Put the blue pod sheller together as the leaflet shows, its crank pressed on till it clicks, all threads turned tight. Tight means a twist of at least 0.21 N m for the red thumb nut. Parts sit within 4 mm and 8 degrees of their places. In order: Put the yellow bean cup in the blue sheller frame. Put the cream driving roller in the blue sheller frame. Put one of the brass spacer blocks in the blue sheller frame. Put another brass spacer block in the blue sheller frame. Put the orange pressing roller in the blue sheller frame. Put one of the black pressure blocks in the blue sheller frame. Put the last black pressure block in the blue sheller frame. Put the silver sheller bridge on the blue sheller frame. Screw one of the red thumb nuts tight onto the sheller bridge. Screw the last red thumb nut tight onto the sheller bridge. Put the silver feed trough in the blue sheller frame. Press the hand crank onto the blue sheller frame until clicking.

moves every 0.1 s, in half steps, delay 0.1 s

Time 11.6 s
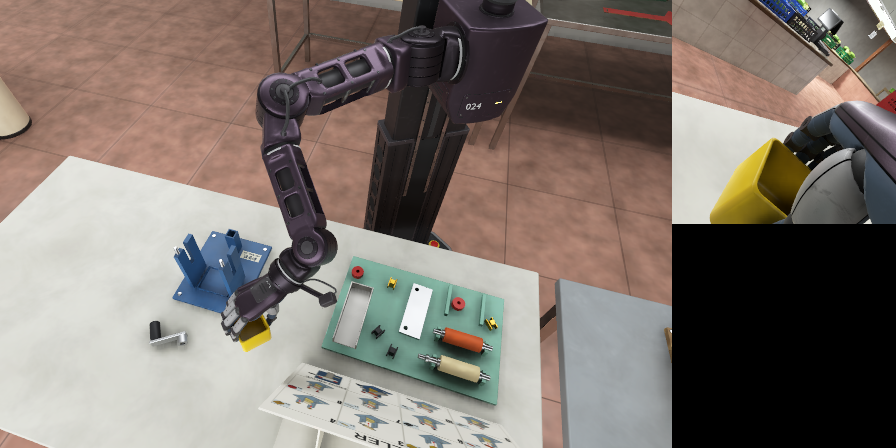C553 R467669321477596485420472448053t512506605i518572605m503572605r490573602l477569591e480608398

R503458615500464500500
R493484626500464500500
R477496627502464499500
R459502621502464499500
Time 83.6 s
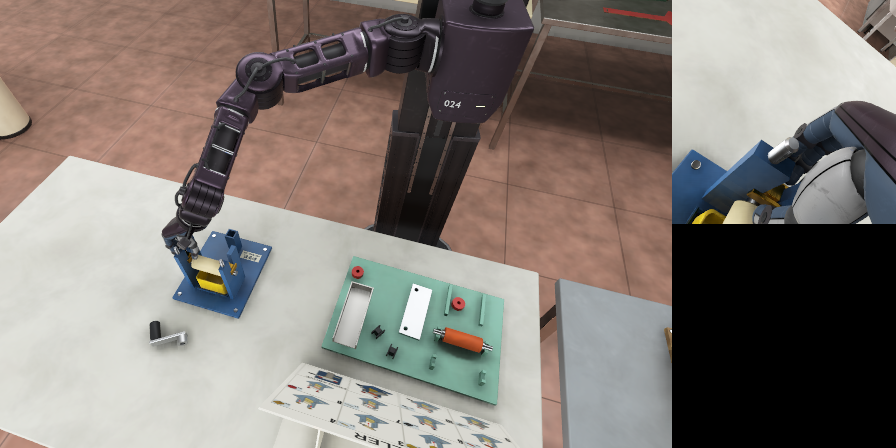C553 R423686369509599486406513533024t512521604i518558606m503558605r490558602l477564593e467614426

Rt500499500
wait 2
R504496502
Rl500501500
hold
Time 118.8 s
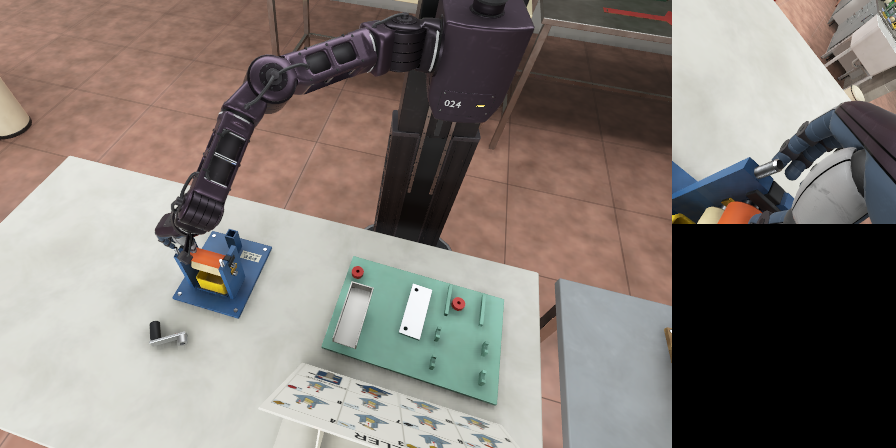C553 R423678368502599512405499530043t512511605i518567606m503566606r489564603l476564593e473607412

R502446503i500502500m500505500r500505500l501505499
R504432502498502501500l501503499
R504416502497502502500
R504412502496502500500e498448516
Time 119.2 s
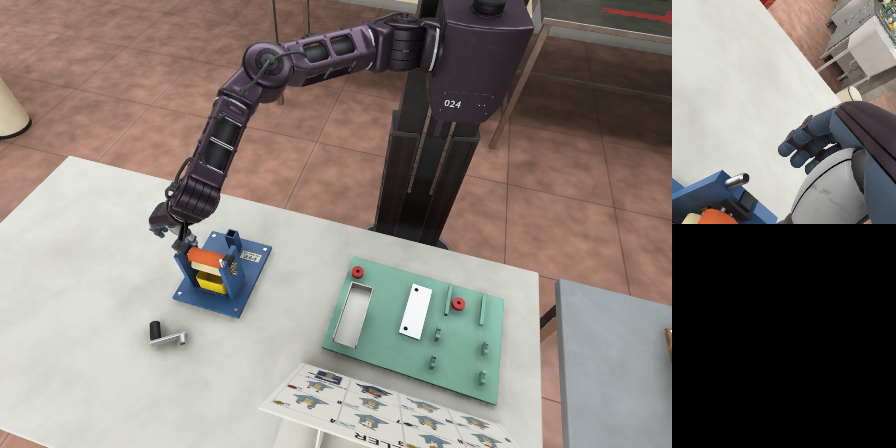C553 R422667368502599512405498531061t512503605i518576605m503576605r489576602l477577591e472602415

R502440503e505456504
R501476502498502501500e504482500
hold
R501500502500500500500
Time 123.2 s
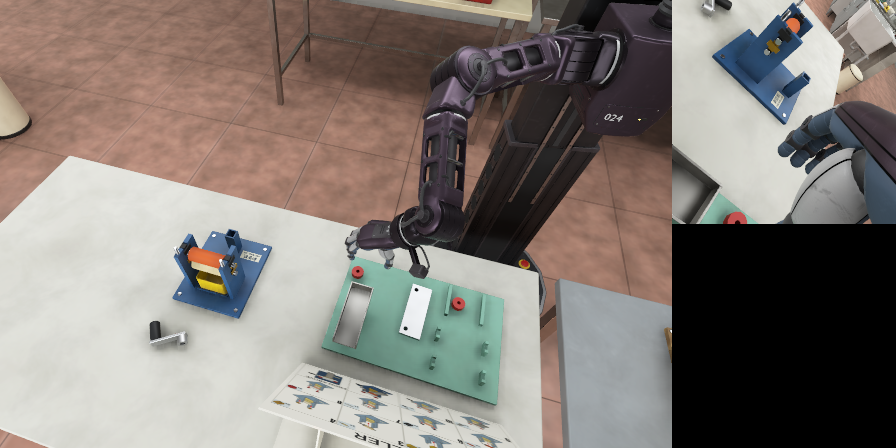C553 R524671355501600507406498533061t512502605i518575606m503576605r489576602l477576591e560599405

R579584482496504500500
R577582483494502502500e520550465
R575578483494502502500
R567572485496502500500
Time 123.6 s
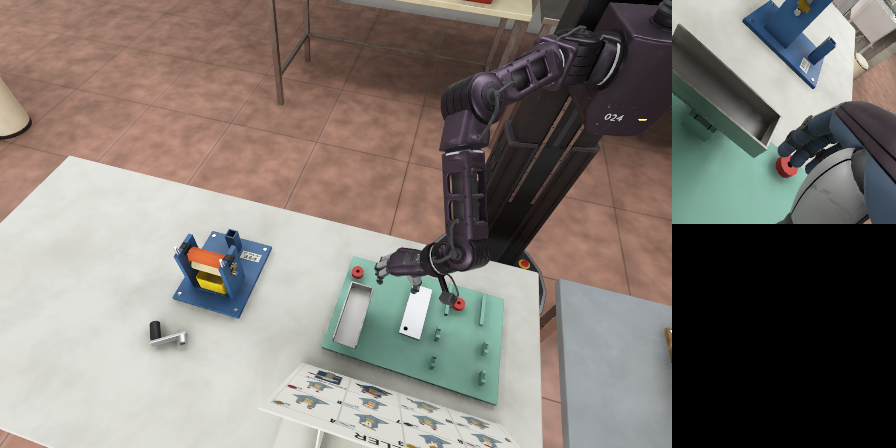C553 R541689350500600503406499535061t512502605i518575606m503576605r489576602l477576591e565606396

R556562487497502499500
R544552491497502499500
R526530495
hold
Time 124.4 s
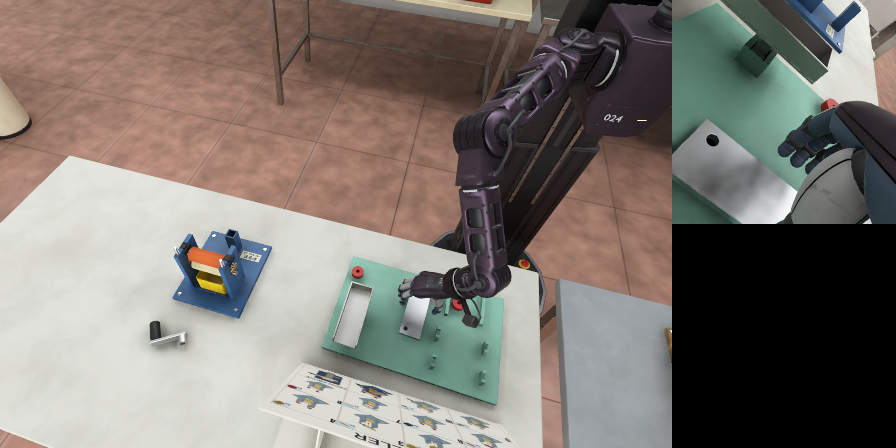C553 R553704347500600500407500537061t512502605i518575606m503576605r489576602l477576591e572616389

Rt500499500i500502500m500501500r500499500
Rt500495500i501507500m500504500r500485497l500495501
Rt500490499i502511499m501509500r501465483l503473499
Rt500489499i502508500m502512500r502460462l505457481
Rt500492499i502507499m502510500r502474459l504464462
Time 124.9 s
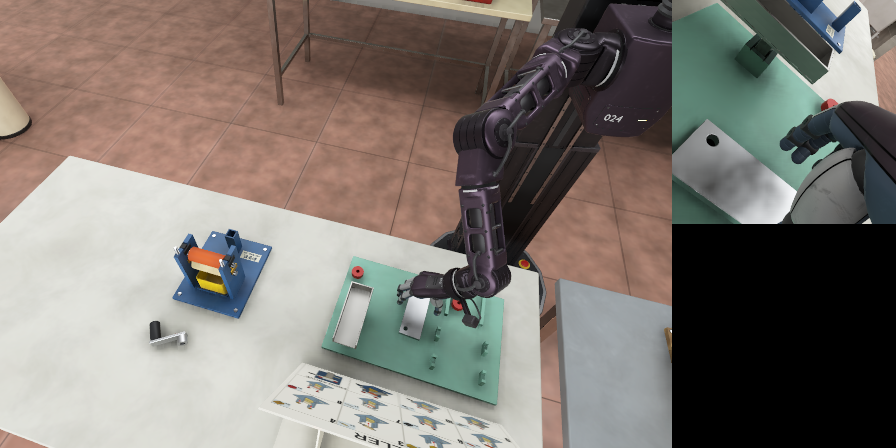C553 R553704347500600500407500537075t512496605i519584605m504582606r490551593l479559594e572616389

Rr501490473l501484461
Ri500502499r501499491l500499477
Rr500500498l500501494
Rt500504501i500495501m500494500r500501496l501501497
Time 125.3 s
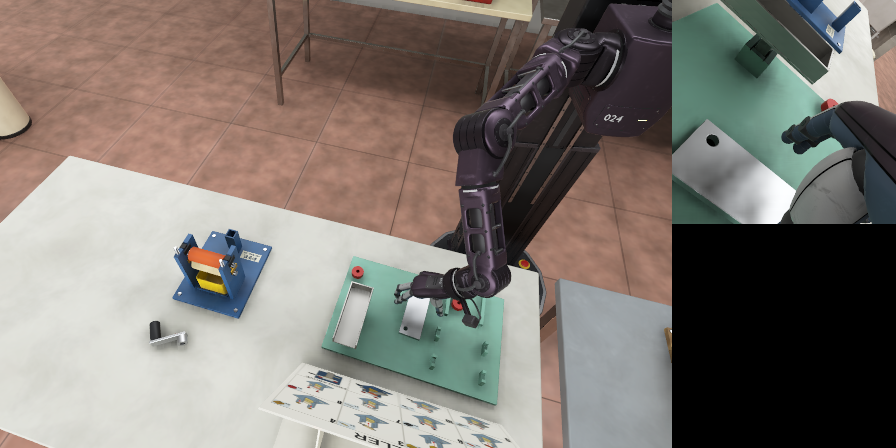C553 R553704347500600500407500537081t512490603i520588605m505590606r492533559l482532552e572616389

R500506500500498500500t500514501i500489500m500488499
R499514498500496500500m500489500
R499522498t500505500i500494499m500490500
R500524500t500504500m500495500
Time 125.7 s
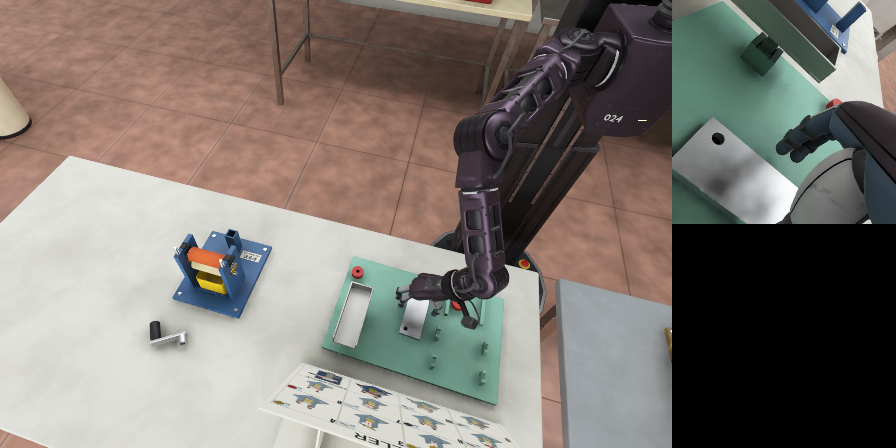C553 R553707346500600500406500535062t512502605i520576606m505579605r491534556l482533550e572617389

R503516501t500504500m500498500e502520503
Rt501510500i500497500m500498500r500500498l500500499
Rt500502500i500499500r500499500l500499500
Rt500507500i500496500m500495500r500500499l500500499
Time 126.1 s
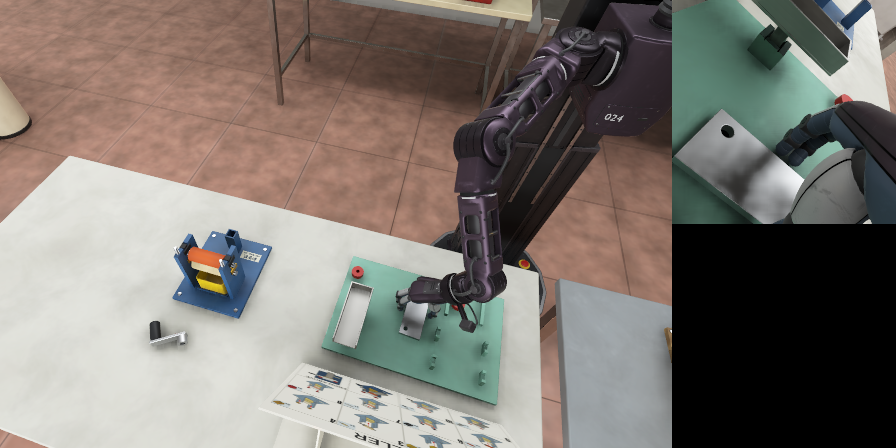C553 R553709346500600500406500535054t513508605i520574606m506575605r491534555l482533550e573621389

Rt500504500i500495500m500494500r500500501l500500501
R501502502i500489500m500488500
R501502502t500504500m500495500
Rt500499500i500496500m500498500
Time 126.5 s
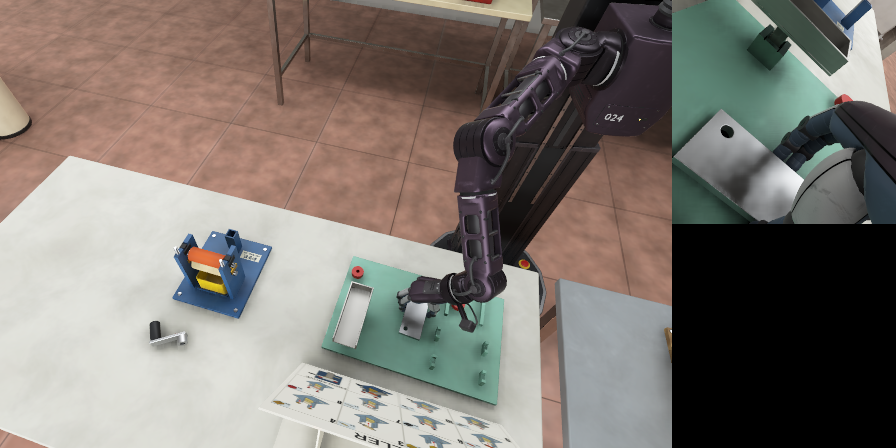C553 R553709346500600500406500535046t513510605i520568606m506568605r492534555l482533550e573621389

Rt500506499i500499499m500498499l500500499
R503500501t501517498i499494499m499494499r500500498l500500498
Rt502527494i499489498m499489497
Rt502528494i499488498m499488497r500500497l501500498
Rt502528493i499485498m500485497l501501498
Rr500500498
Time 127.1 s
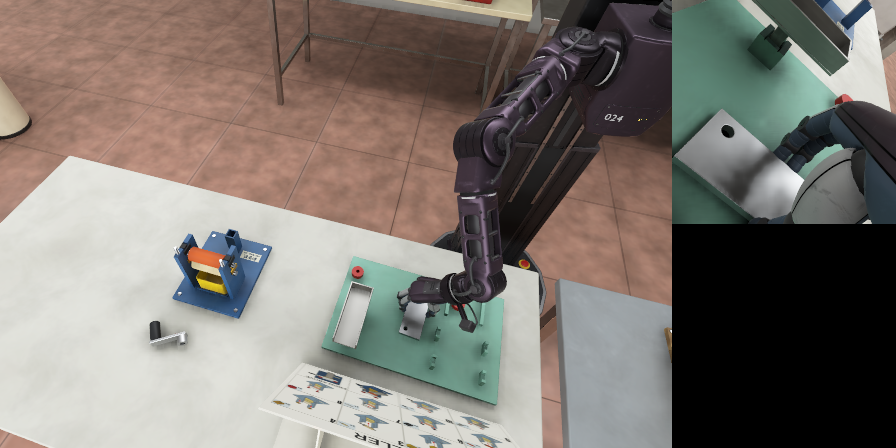C553 R553709346500600500406500535043t513512604i520567605m505567605r492534553l482533548e573621389

R501494502r500500498l500500498
R503486501r500500498l500500498
R503478501
R504474502m499486496r500500498l500500498
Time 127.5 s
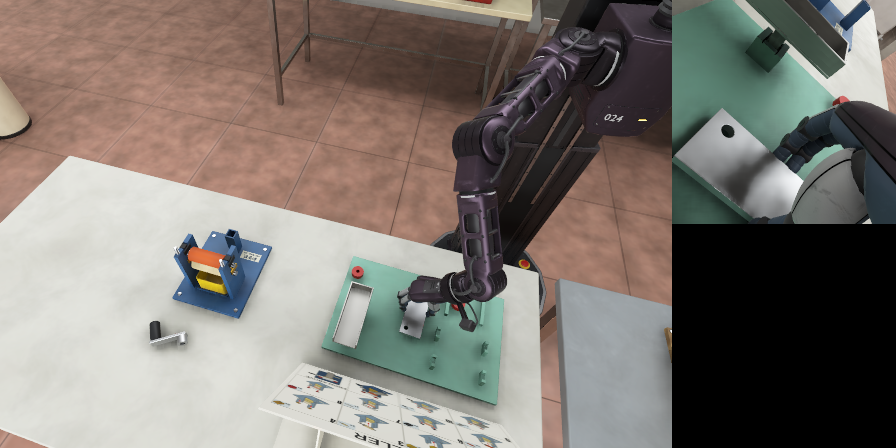C553 R553708346500600500406500535042t513512605i520567605m506567605r492534551l482534546e573620389

R502480503
hold
Rr500501498l500501499
hold
R502494499500498500500
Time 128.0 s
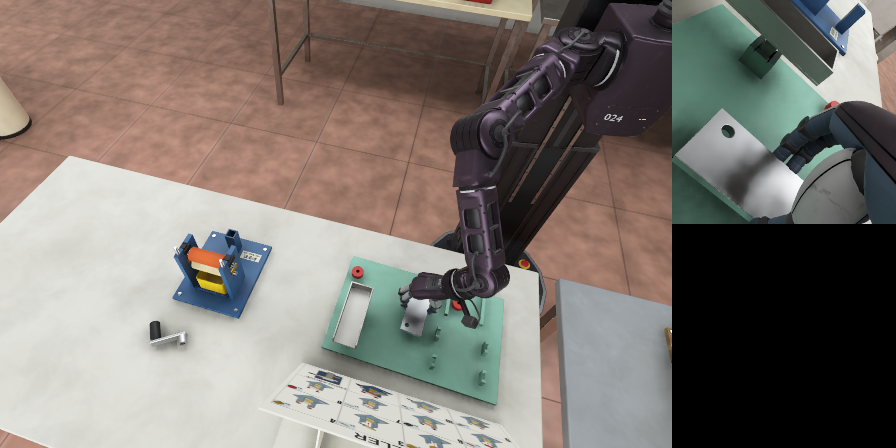C553 R553705346500600500406500535042t513512605i520567605m505567605r492534548l482534544e571618390

R493470490500486500500
R484444482498470501500
R479426478498454501500
R478422476500442500500
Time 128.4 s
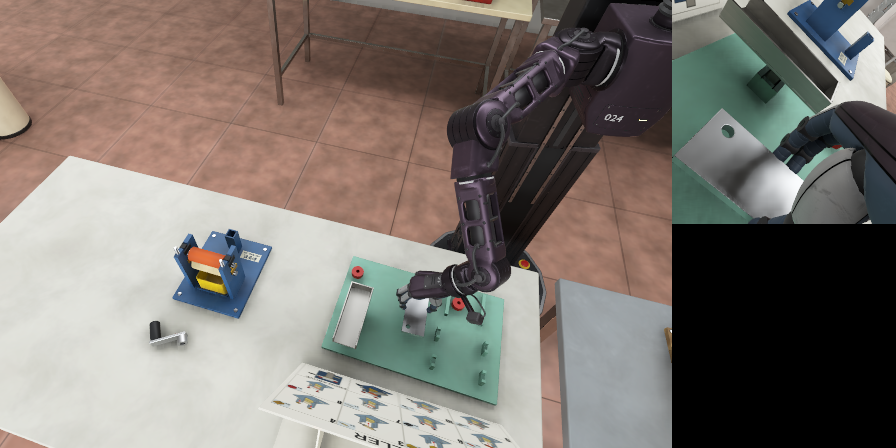C553 R550698343500600500402500521042t513512605i520567605m505567605r492535548l482535543e569614392

R479424475500438500500e460468552
R482428476500436500500e460480559
R481432479500436500500e463492560
R481432479500436500500e469490556
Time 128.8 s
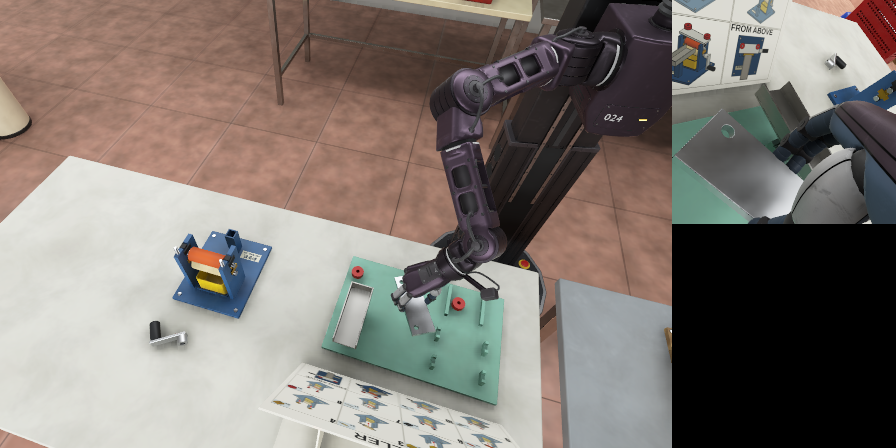C553 R546682338500600500403500475042t513512605i520567605m505567605r492535548l482535543e561606402

R480428477500438500500
R479424475500438500500
R477418472498442501500
R475420473498450501500
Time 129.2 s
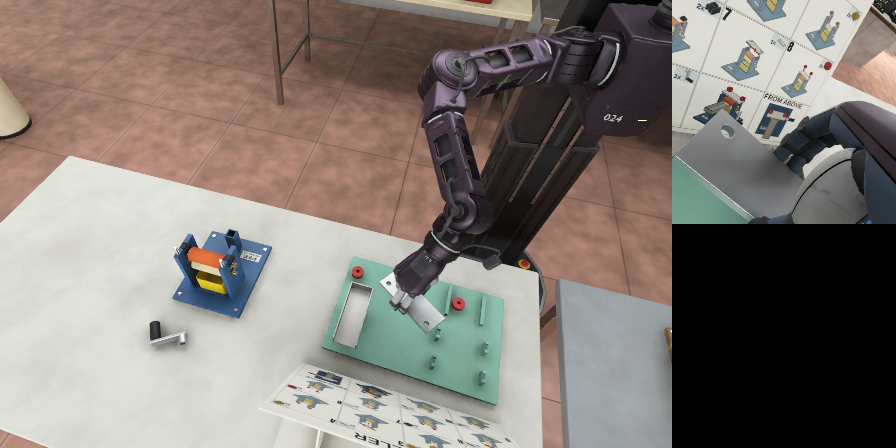C553 R541667333500600500424500435042t513512605i520567605m505567605r492535548l482535543e556603413

R486446483500468500500
hold
R503496501
hold
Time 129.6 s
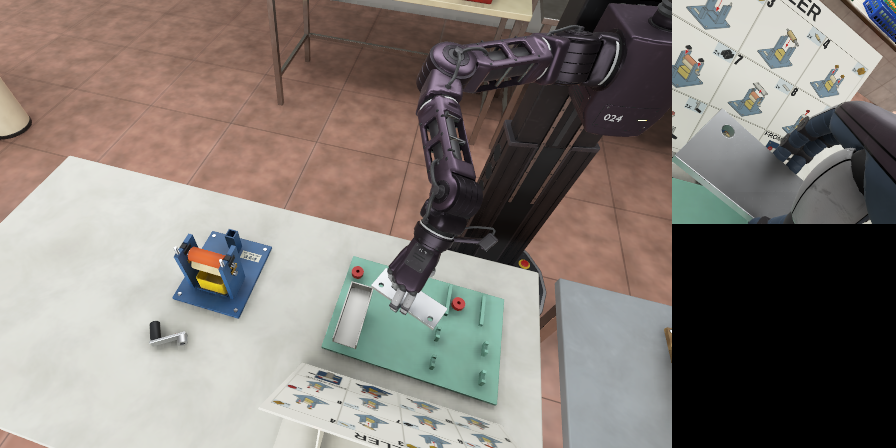C553 R538658330500600500437500422042t513512605i520567605m505567605r492535548l482535543e555601415

hold
hold
hold
R502498503
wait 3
Rt501528493r500501499l500500499 B500498500
B499494500
B498487500
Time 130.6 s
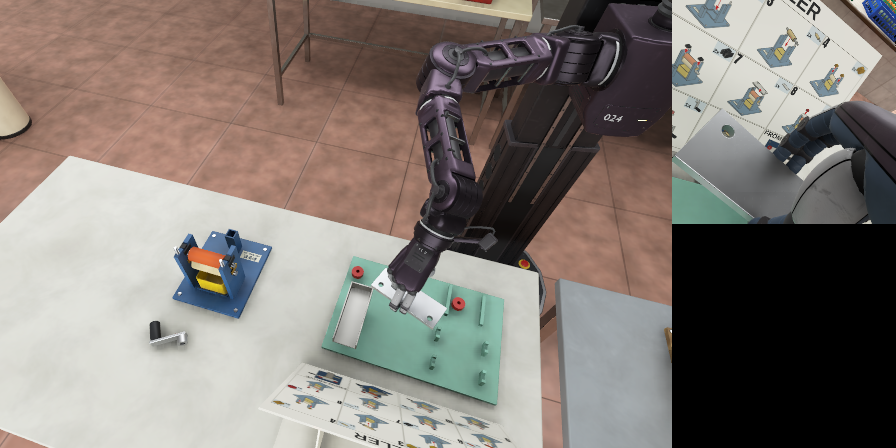C553 R538658330500600500437500422042t513512605i520567605m505567605r492535548l482535543e555601415

R499500503 B496479500
B495472500
B494466500
B493460500
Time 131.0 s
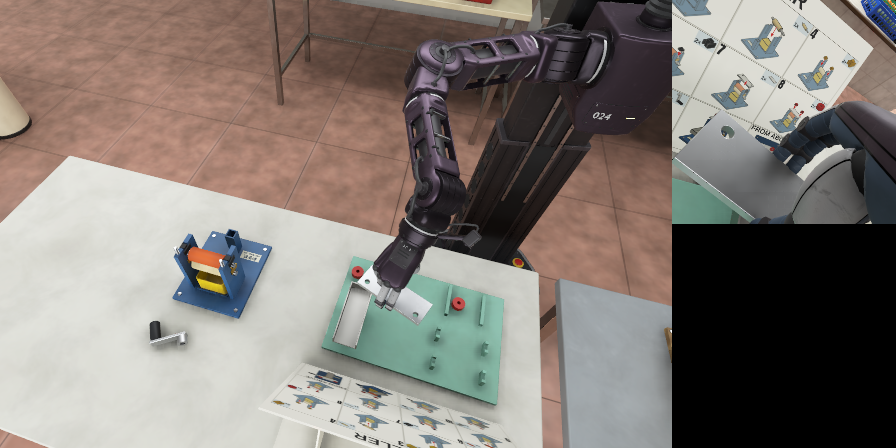C553 R530658332500600500437500422042t512512604i520567605m505567605r492535547l481535543e547601417

B492455500
B491452500
B490447500
B490444500
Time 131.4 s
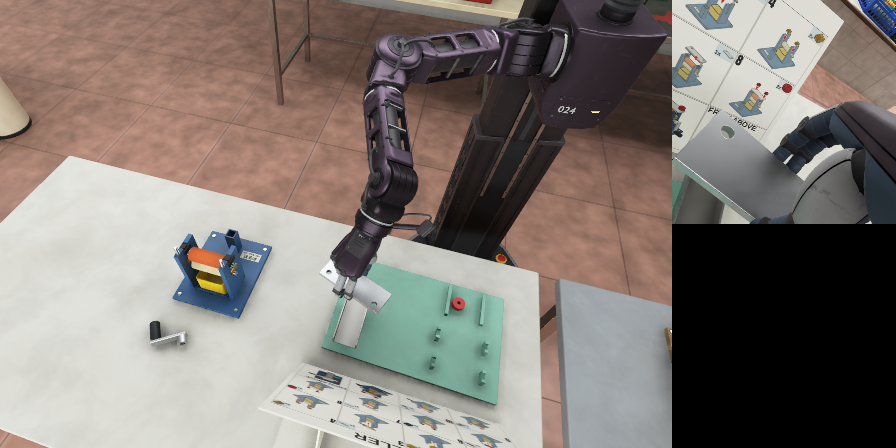C553 R511659337500600500437500422042t512512604i520567605m505567605r492535547l481535543e529601422

B490442500
B490442500
B489441500
B489441500
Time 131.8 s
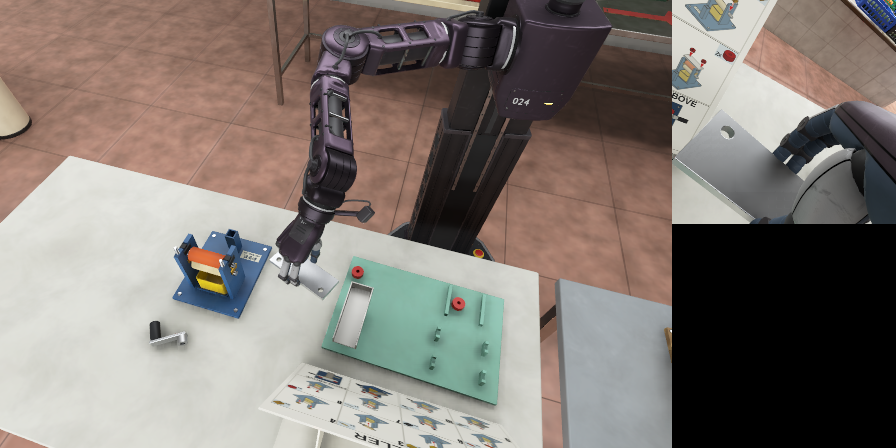C553 R487659344500600500437500422042t512512604i520567605m505567605r492535547l481535543e505601429

B490443500
B491446500
B491449500
B492454500
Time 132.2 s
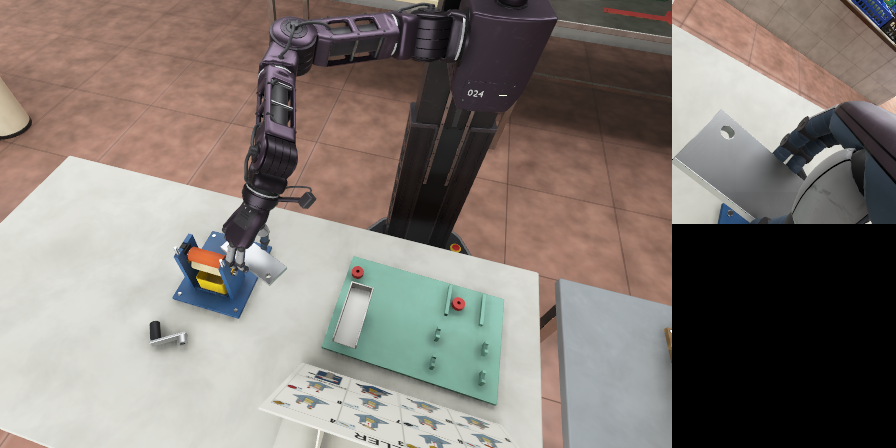C553 R463658351500600500437500422042t512512604i520567605m505567605r492535547l481535543e480601436

B492458500
B493463500
B494469500
B496476499
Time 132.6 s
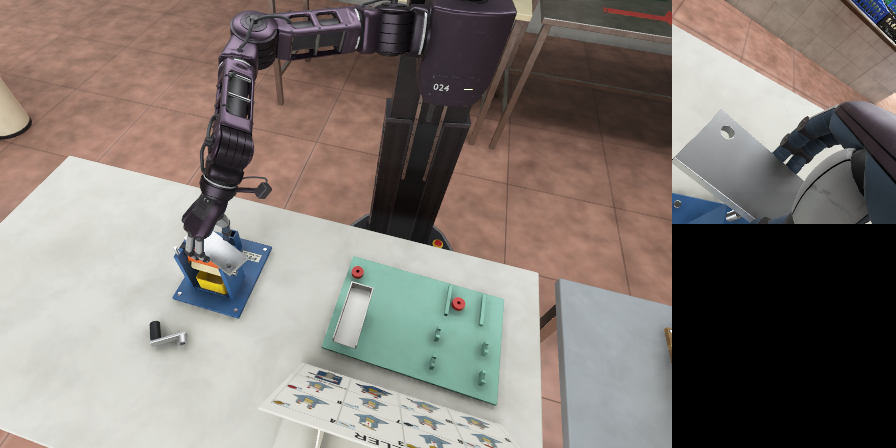C553 R445658356500600500437500422042t512512604i520567605m505567605r492535547l481535543e462601441

B497483499
B499490500
hold
hold
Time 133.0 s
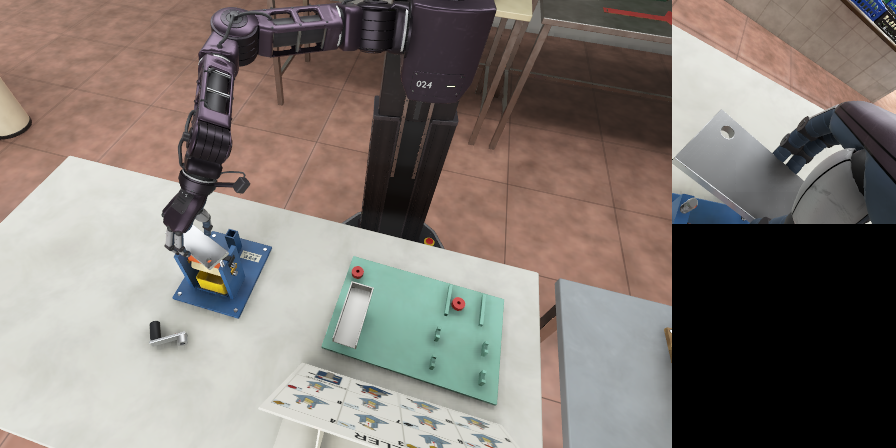C553 R437659358500600500437500422042t512512604i520567605m505567605r492535547l481535543e454601443

hold
hold
hold
R494518513500476500500
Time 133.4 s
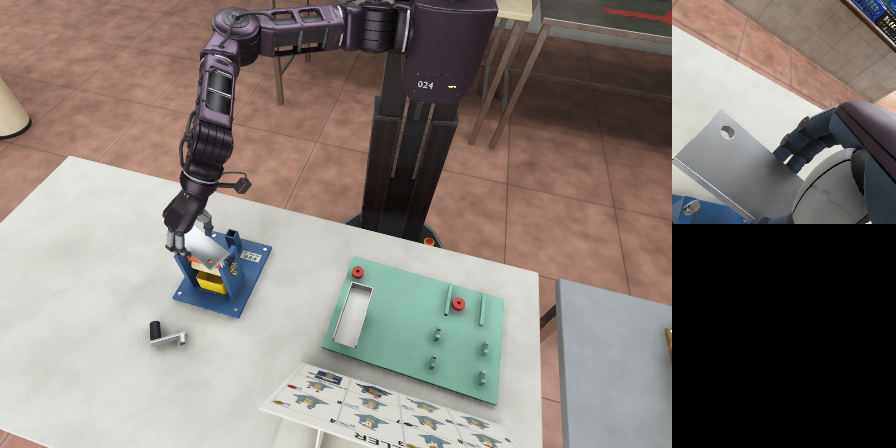C553 R437658358500600500437500422042t512512604i520567605m505567605r492535547l481535543e455601443

R491538523500452500500
R487548528500446500500
R489544524500454500500t503528493r500501500
R495526515498472501500
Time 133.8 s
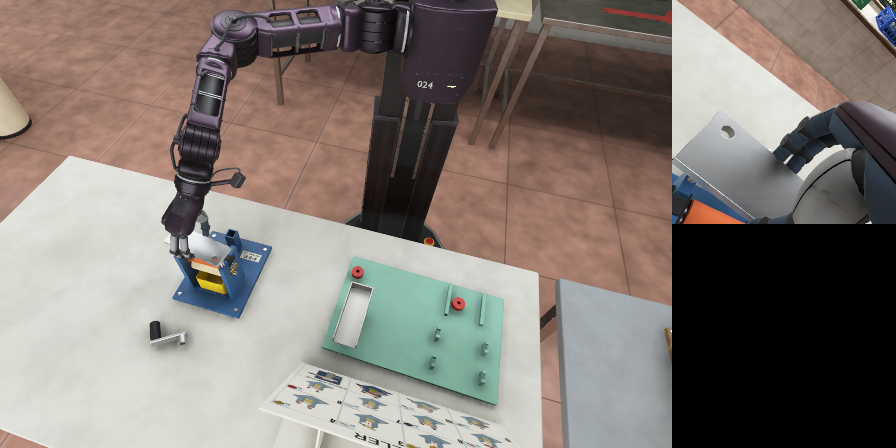C553 R435665361500600500460501408042t512512604i520567605m505567605r492535547l481535543e453605447

Rm500485495
hold
hold
hold
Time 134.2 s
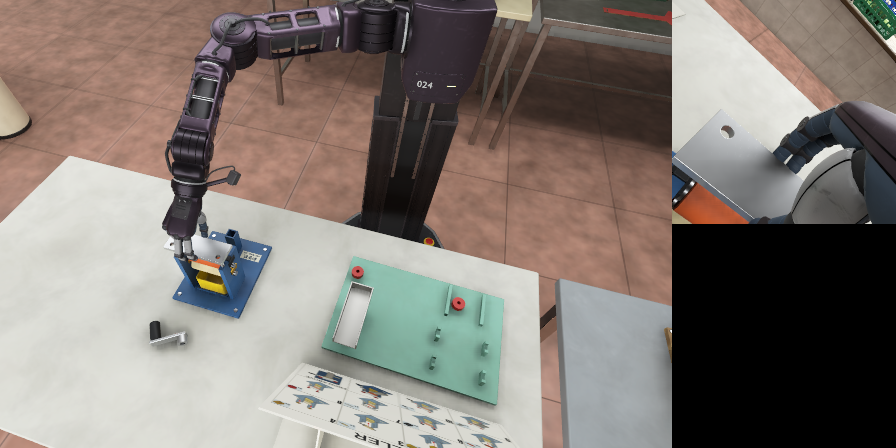C553 R434669363500600500471500404042t513512605i520567605m505567605r492536547l481535543e452607449

hold
R504500500502498499500
R507504500
R506512501503498501500
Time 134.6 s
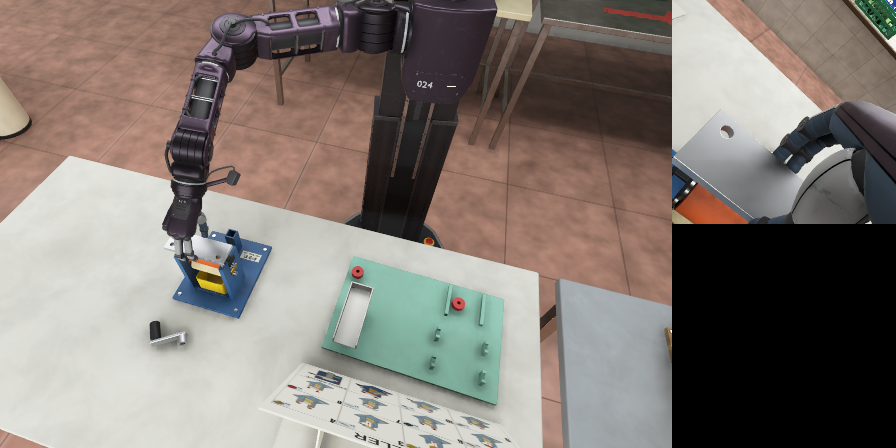C553 R434669363501600500472500404042t513512605i520567605m505567605r492536547l481535543e452607449

R504522502
R503526501
R503524501
R504514502
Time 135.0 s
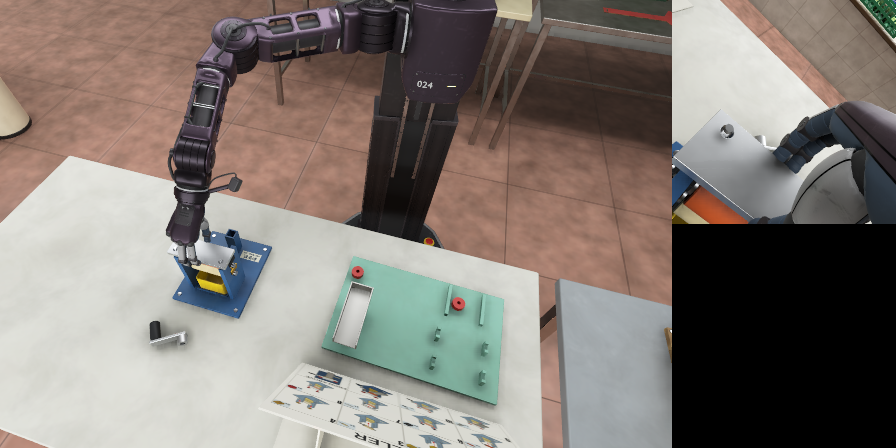C553 R435674363500600501473502404042t513512605i520567605m505567605r492536547l481535543e453608447

R502504503
hold
hold
R503498501t501521496i499489499m500489498
Rt500507499i500496499m500496499
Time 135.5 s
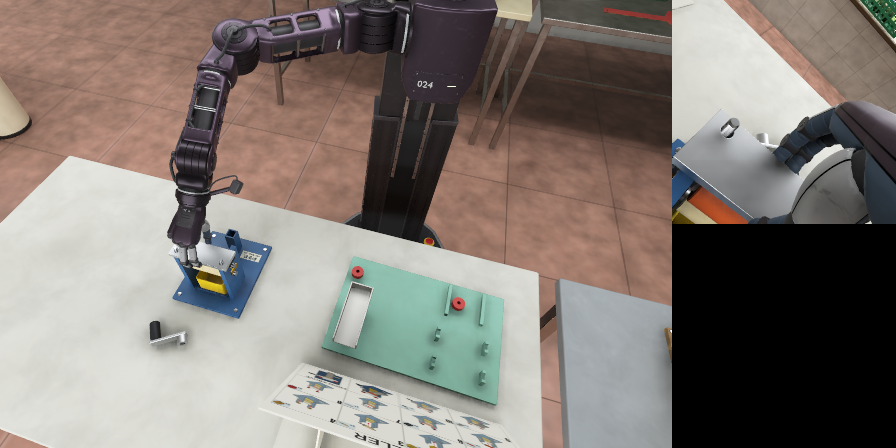C553 R435675363500600501473501404042t513512605i520567605m505566605r492536547l481535543e453609447

Rt500499500i500501500m500501500
R503500501t500497500i500503500m500503500
Rt500496500i500505500m500505500
R504496502t500493500i500508500m500508500r500498502l500500502
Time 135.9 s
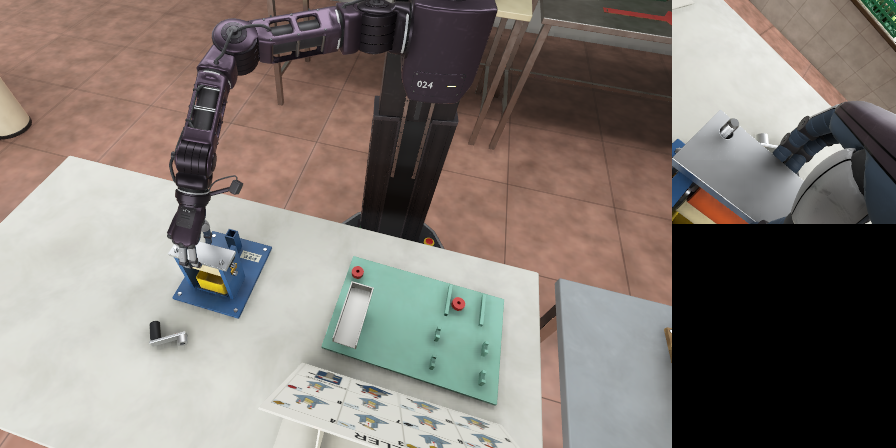C553 R435675363500600501473501404047t513509605i520568605m505568605r492536547l481535543e453609447

R504486502t500495500i500504500m500505500r500497503l500499503
R507476503t500498500m500502500r500499504l501498505
R520468506498496501500r500499503l500499503
R540466510498490501500t500501500r500500502l500500501
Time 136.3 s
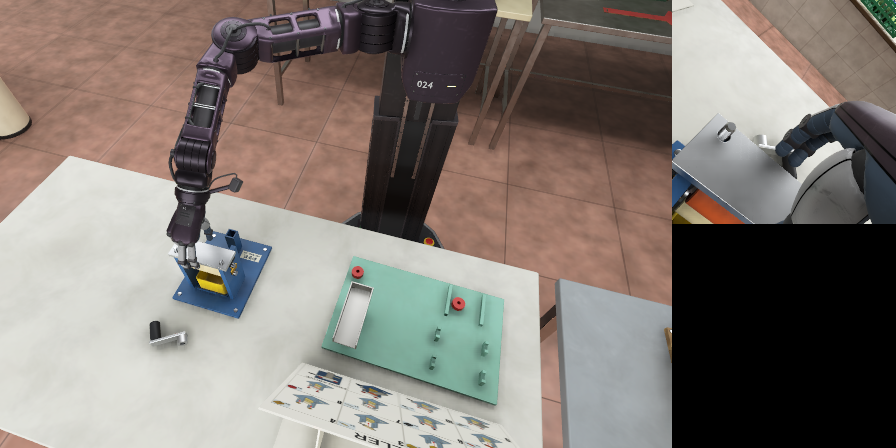C553 R435673363500600501473501404058t513504605i520574605m506574605r492534550l482534545e453608448

R567464516500482500500r500500502l500500501
R591466522502474499500r500500502e493488530
R608474523500464500500e494492528
R619484523499456498500r500500502l501500501e496498519
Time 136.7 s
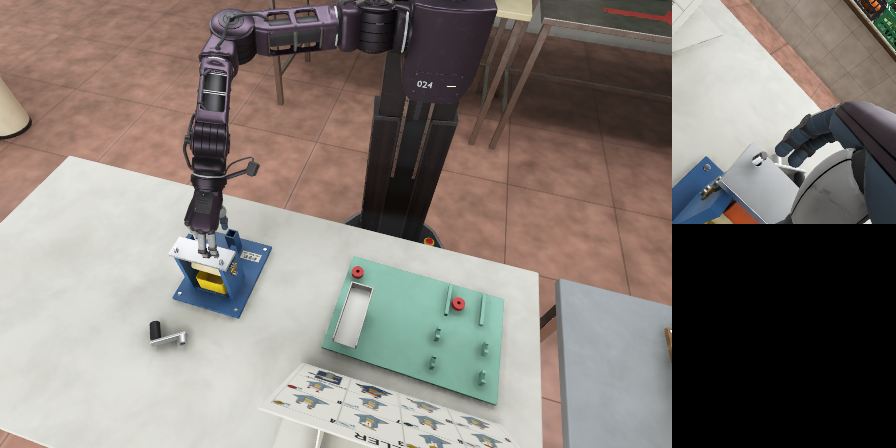C553 R447666366500600501484501401057t513504605i520574605m506574605r492534553l482533548e451606454

R620504520501452497500r500500502l501500502e499502503
R619524514502450499500e504502483
R615546509502446499500e509502466
R610556505499446498500
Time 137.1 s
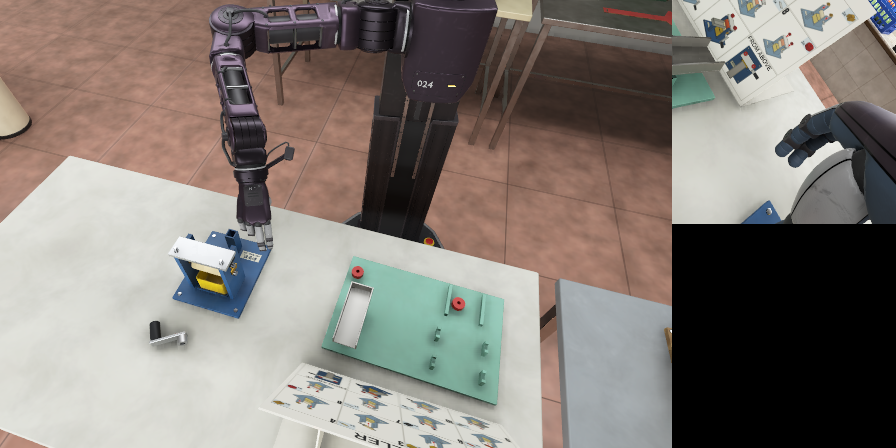C553 R472666370499600501518501402057t513504605i520574605m506574605r492534555l482533549e451606454

R606564503499446498500
R605568504500446500500
R602570503500450500500
R599572503499454498500
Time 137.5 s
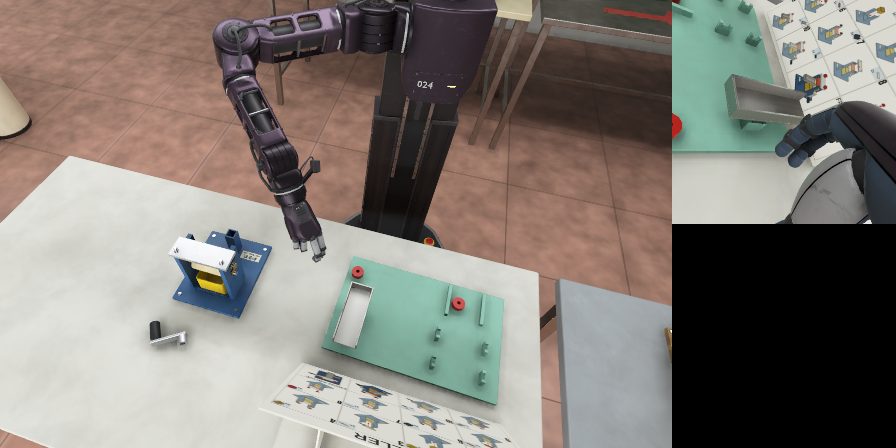C553 R494680370499600500555501416057t513505605i520574605m506574605r492534555l482533550e454608443

R590572504499462498500e538532433
R581570505500468500500
R565560505500476500500
R551550505499484498500
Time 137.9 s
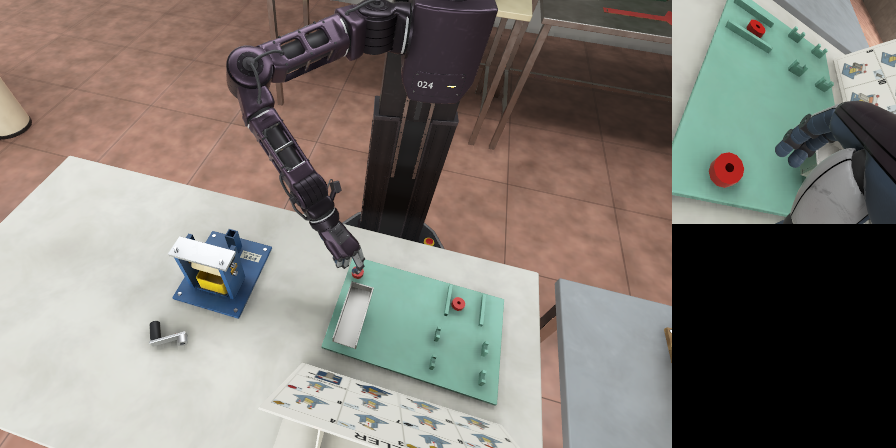C553 R513695370500600500577500436057t513505605i520574605m506574605r492534555l482533550e462615429

R529530505
R511510502500498500500
hold
hold
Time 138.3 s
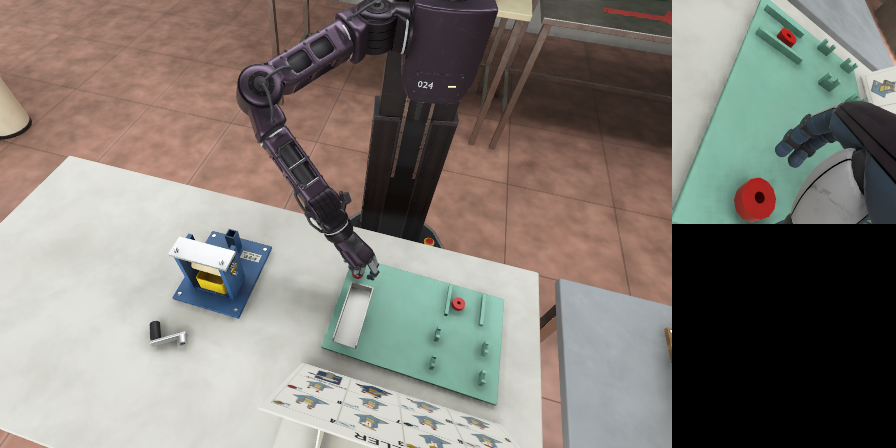C553 R520702371500600500581500442057t513505605i520574605m506574605r492534555l482533550e466620424

hold
hold
R500498500
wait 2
R503498501
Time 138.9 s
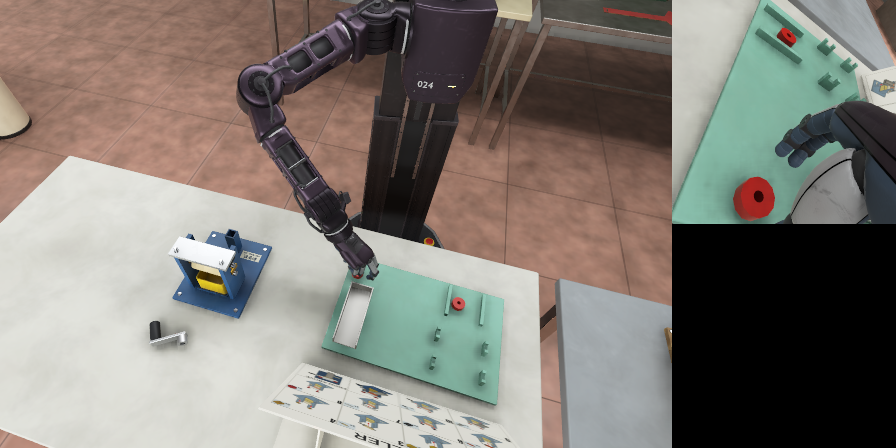C553 R520702371500600500581500442057t513505605i520574605m506574605r492534555l482533550e466620424

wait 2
R501508502t500505500i500495500m500495500
R501520502
R501528502i500495500m500495500
R503528501t500504500i500496500m500496500
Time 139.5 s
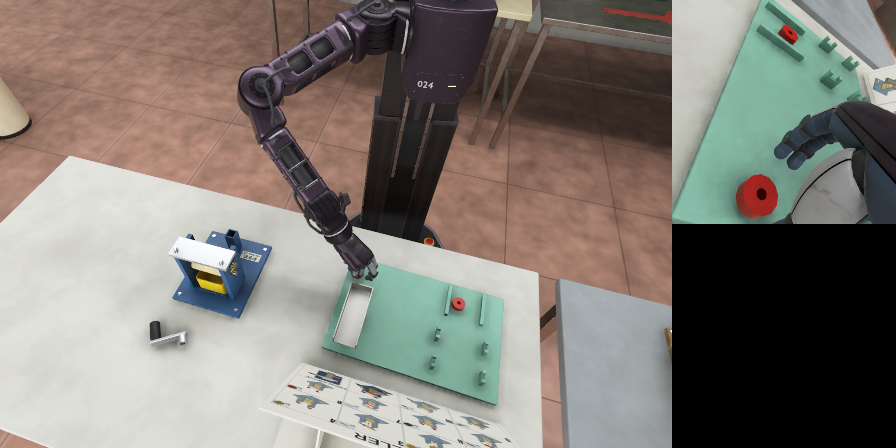C553 R519704371500600500581500442050t513508605i520570605m506571605r492534555l482533550e466621424

R503518501t500504500i500498500m500498500
R503506501t501513499i500494500m500494499r500500499l500500499
Rt500504500i500497500m500498500r499500500l500500501
Rt500498500i500501500m500500501r500500501
